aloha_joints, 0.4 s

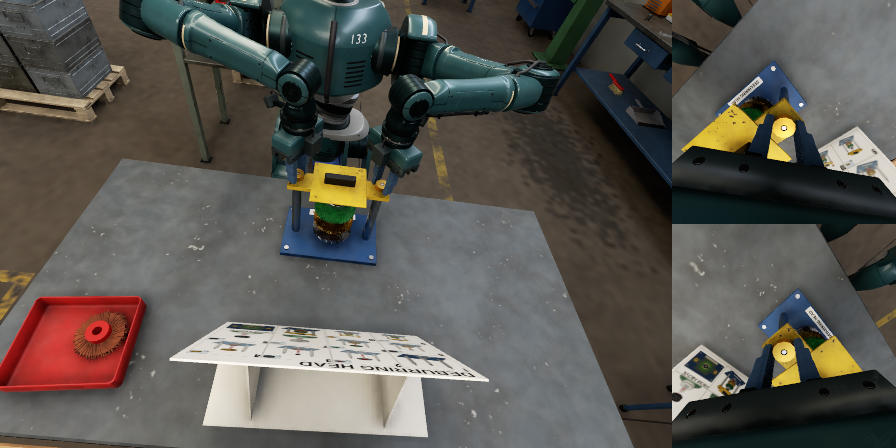R joints 116 20 -106 100 -67 80 12, 419 -39 217, -1 0 -100, -88 48 1, 28. L joints 106 42 -95 110 -77 91 16, 419 152 216, 1 -1 -100, 78 62 0, 29. Torso joints 429. Base. Camera 949 25 713, -63 5 -78, -7 99 12
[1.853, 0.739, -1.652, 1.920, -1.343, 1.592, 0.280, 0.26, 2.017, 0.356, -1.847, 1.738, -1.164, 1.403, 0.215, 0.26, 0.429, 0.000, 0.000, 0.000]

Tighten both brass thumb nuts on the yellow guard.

[1.803, 0.740, -1.588, 1.923, -1.370, 1.636, -0.592, 0.15, 2.107, 0.324, -1.955, 1.731, -1.076, 1.323, 1.046, 0.15, 0.428, 0.000, 0.000, 0.000]
